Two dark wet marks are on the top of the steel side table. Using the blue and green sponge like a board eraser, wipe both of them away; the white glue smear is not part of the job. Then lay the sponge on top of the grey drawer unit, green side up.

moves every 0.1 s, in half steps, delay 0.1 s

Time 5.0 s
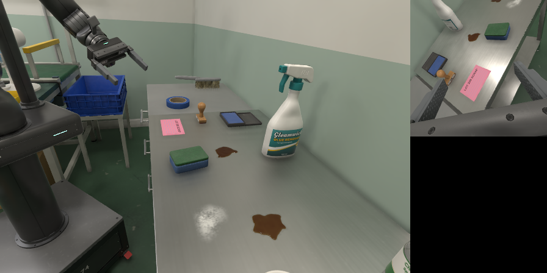C530 R450538413575554462445520419110e350431399

hold
R505500498498498501500
R517502494496496502500
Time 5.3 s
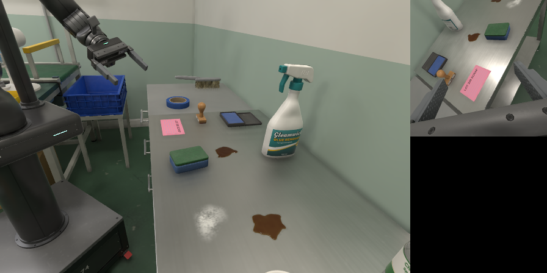C530 R450538413575554462445520419110e350431399

R538504487491492504500
R560506477485488505500
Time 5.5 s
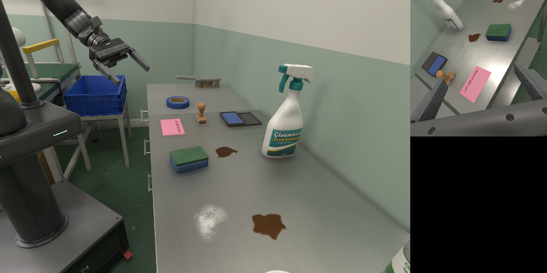C530 R453538412576554463447518417110e351431400

R580508468482484508500
R592512460480480514500
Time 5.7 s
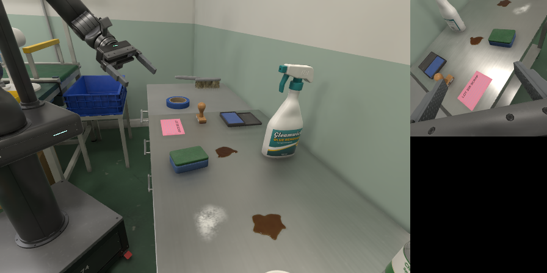C530 R463539408576554464452509413110e359432402

R593516453481478515500
R589520449482476519500
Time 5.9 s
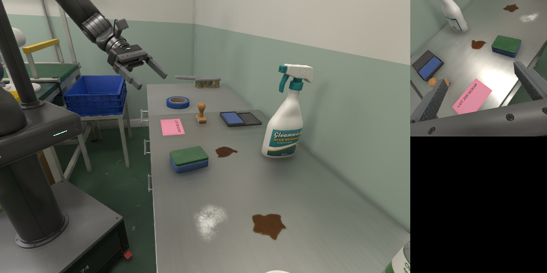C530 R471540404576555465457502410110e362432403

R581524446486474522500
R574524444488472523500
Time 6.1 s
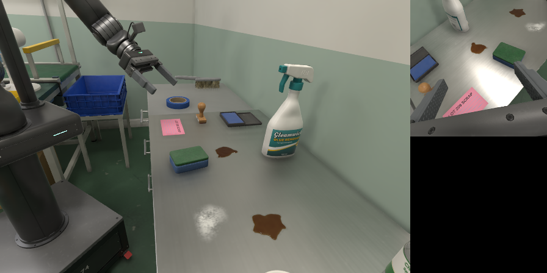C530 R480543399574559468465493406110e369434404

R562526443490472522500
R553526443495472522500
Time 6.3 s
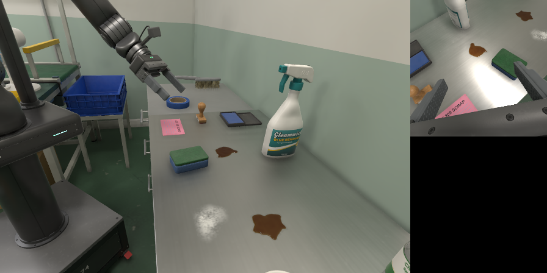C530 R489546391571565474479485403110e378436403

R544526443499470522500
R534524445503468521500
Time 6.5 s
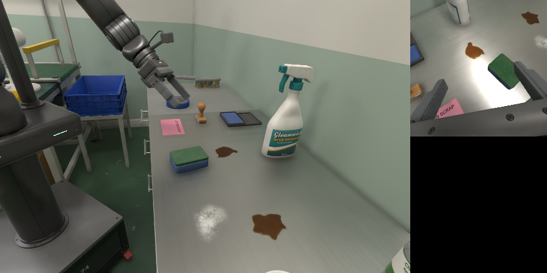C530 R493549387569569479488483402110e380437402

R521522449503470516500
R510518454506474513500
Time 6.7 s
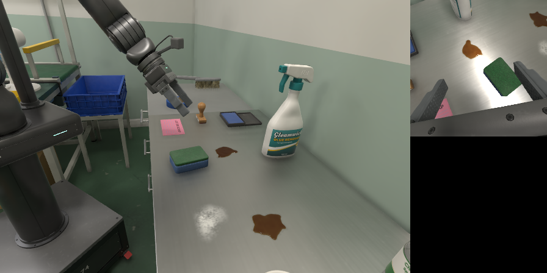C530 R497552381565575488501484401110e385439400

R504514456509476509500
R495518456510474508500
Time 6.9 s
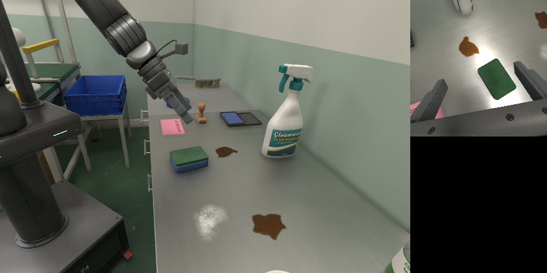C530 R497554376563578496511486402110e388440394

R484518450513470505500
R477514455514470502500e502510437
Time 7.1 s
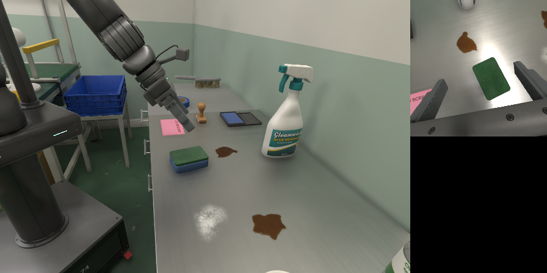C530 R496556371560580505521490403110e389441386

R475510461515474500500
R479508474513480499500
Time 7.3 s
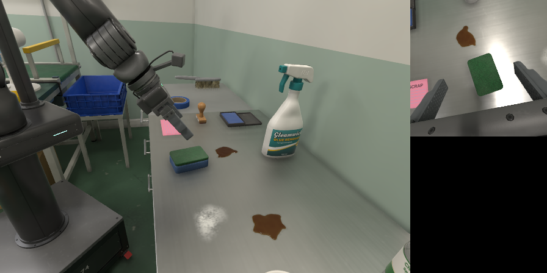C530 R494557366559579516532495405110e389442379

R485504481508488499500
R492502493
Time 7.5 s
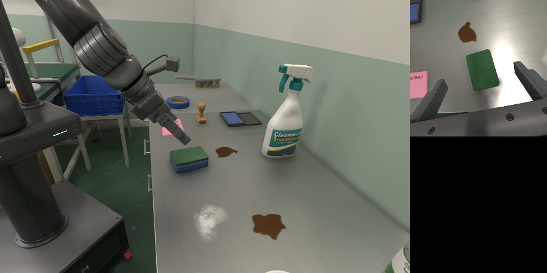C530 R492558363558578523538499407110e389443375

hold
hold
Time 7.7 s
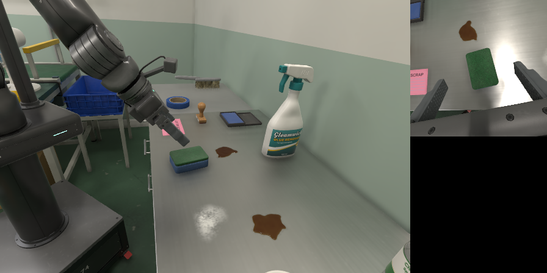C530 R491558363558578524539500408110e389443373

hold
R503508501500498500475
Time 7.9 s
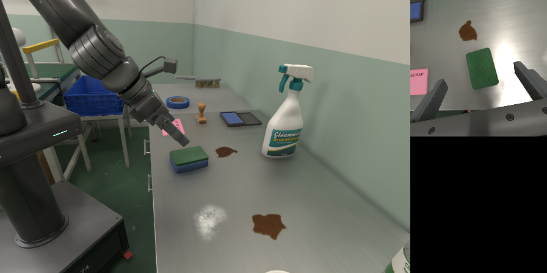C530 R491558363558578524539500408110e389443373

R505518502
R511534504501500497500
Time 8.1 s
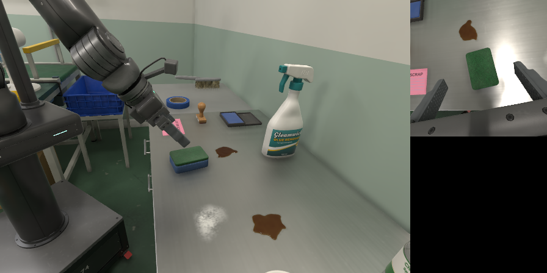C530 R491560363557578525540500408110e390443373

R514548507502498495500
R519562507502498495500
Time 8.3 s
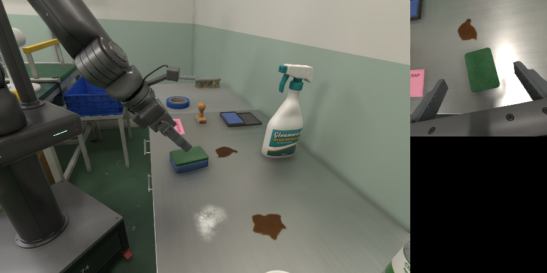C530 R493564363558577525540500408108e392445371

R521566508503498497500
R521558508
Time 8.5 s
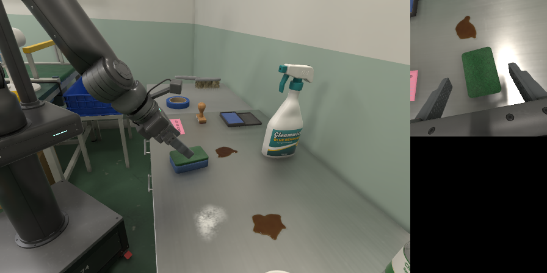C530 R495571364559576526541500409090e396449367

R519546509
R514532507
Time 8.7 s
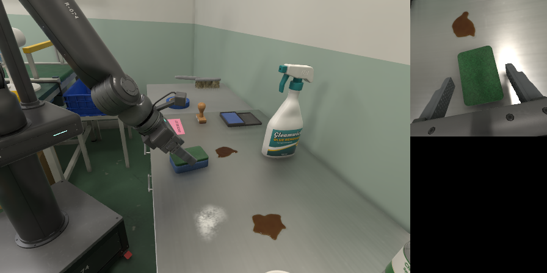C530 R498578365559576527541500409085e402454362

R508522503499500498465
R503512501
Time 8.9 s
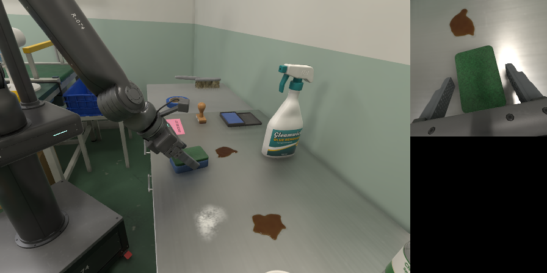C530 R499580366559576527541500409085e404456361

hold
hold
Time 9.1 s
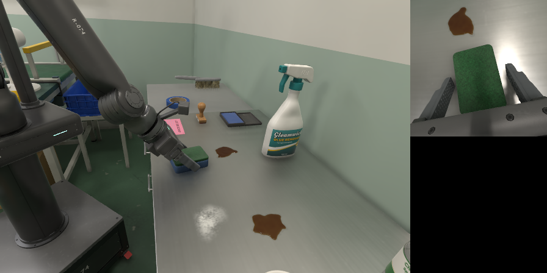C530 R499581366560576527541500409084e404457360

hold
hold
